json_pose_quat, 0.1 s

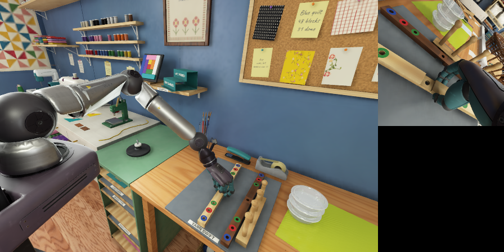R 376 -446 794, 0 0 -100, -31 -95 0, 22, tips 15 29 124, 24 66 125, 6 66 125, -10 40 60, -21 40 54. Base. Camera -187 -437 1328, 89 22 -40, 25 -97 2
{"arm": {"position": [0.376, -0.446, 0.794], "rotation": [0.002, 0.988, -0.156, 0.001], "gripper": 0.022, "thumb": [0.015, 0.029, 0.124], "index": [0.024, 0.066, 0.125], "middle": [0.006, 0.066, 0.125], "ring": [-0.010, 0.040, 0.060], "little": [-0.021, 0.040, 0.054]}, "base": [0.000, 0.000, 0.000]}

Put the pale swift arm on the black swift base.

{"arm": {"position": [0.376, -0.446, 0.819], "gripper": 0.007, "thumb": [0.019, 0.061, 0.110], "index": [0.021, 0.049, 0.119], "middle": [0.005, 0.050, 0.118], "ring": [-0.010, 0.040, 0.059], "little": [-0.021, 0.040, 0.053]}}
